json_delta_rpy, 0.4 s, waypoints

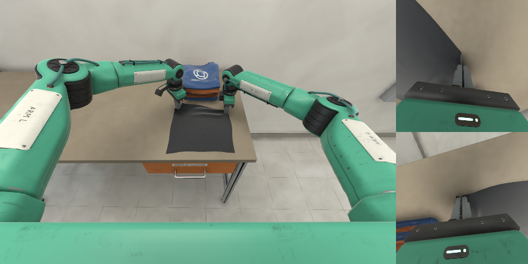R 737 -147 813, 2 0 -100, -100 5 -2, 3. L 747 104 836, 4 0 -100, 81 59 3, 2. Base. Head 0 52. Camera 132 0 1407, 61 0 -79, 0 -100 0

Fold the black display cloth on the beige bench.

{"right": {"position": {"x": -2.0, "y": -1.1, "z": 2.7}, "rotation": {"roll": 0.1, "pitch": 1.0, "yaw": -0.2}, "grip": 0.05}, "left": {"position": {"x": 0.2, "y": 0.9, "z": 2.9}, "rotation": {"roll": 0.0, "pitch": -0.2, "yaw": 0.2}, "grip": 0.00}, "base": {"forward": -0.1, "left": 0.0, "turn_left": 0.0}, "head": {"pan": 0.2, "tilt": 0.0}}
